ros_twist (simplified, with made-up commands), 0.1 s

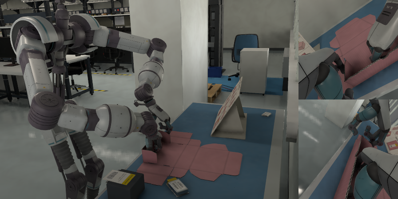R 575 -46 2, 0 -5 -100, -4 100 -5, 12, tips 24 35 134, 26 80 134, 9 55 92. L 541 114 51, -9 -1 -100, -99 -4 9, 28, tips 24 -26 134, 24 -93 136, 9 -54 93. Base. Camera 1150 -1190 714, -43 85 -30, 90 44 -6

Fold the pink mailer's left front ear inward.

right_twist: {linear: {x: 0.000, y: 0.000, z: 0.000}, angular: {x: 0.00, y: 0.00, z: 0.00}}
right_gripper: {position: 0.020}
right_thumb: {thumb_x: 0.000, thumb_y: 0.000, thumb_z: 0.000}
right_index: {index_x: -0.001, index_y: 0.015, index_z: 0.003}
right_middle: {middle_x: 0.000, middle_y: 0.000, middle_z: 0.000}
left_twist: {linear: {x: 0.014, y: 0.000, z: -0.010}, angular: {x: 0.00, y: 0.00, z: 0.00}}
left_gripper: {position: 0.028}
left_thumb: {thumb_x: 0.000, thumb_y: 0.000, thumb_z: 0.000}
left_index: {index_x: 0.000, index_y: 0.000, index_z: 0.000}
left_middle: {middle_x: 0.000, middle_y: 0.000, middle_z: 0.000}
cmd_vel: {linear: {x: 0.000, y: 0.000}, angular: {z: 0.00}}
